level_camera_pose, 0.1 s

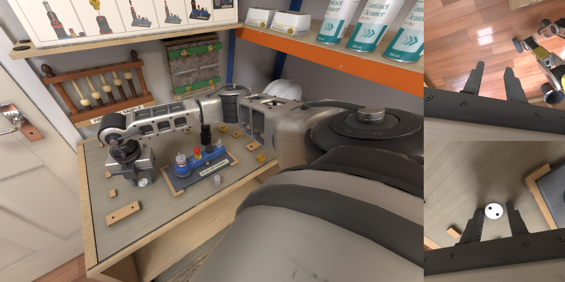R -217 451 288, 0 100 0, 99 0 17, 39. L -407 233 -138, 0 100 0, 100 0 6, 35. Base. Head -49 44. Camera 472, 0 69 72, 100 0 0
R446613322500600500599500517039 L398558216500600500600500506035 B500500500 E500500

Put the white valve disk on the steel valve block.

R446613322500600500599500517024
